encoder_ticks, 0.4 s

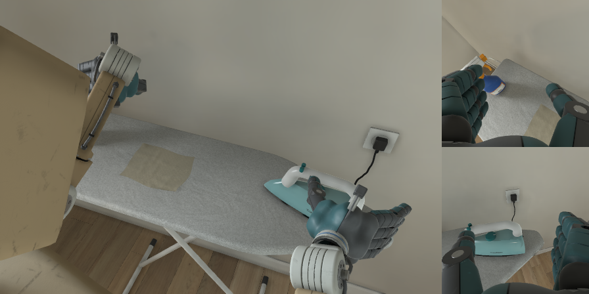R joints -9 18 135 -8 -61 119, 521 -363 1081, 90 -24 -37, -28 -96 -5, 156, tips 0 -97 180, 43 93 184, 14 93 184, -14 93 184, -43 93 184. L joints 40 8 92 -28 -100 118, 683 345 1111, 49 54 -68, 59 -78 -20, 123, tips 0 76 181, 43 -73 184, 14 -73 184, -14 -73 184, -43 -73 184. Torso joints 617. Camera -21 -228 1702, 69 22 -69, 33 -94 2
1949,2248,3580,1956,1354,3403,156,0,-97,180,43,93,184,14,93,184,-14,93,184,-43,93,184,2505,2144,3091,1734,911,3391,123,0,76,181,43,-73,184,14,-73,184,-14,-73,184,-43,-73,184,617

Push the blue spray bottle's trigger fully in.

1949,2248,3581,1956,1354,3403,156,0,-96,180,43,93,184,14,93,184,-14,93,184,-43,93,184,2611,2166,2855,1590,865,3588,124,0,77,180,43,-73,184,14,-73,184,-14,-73,184,-43,-73,184,617
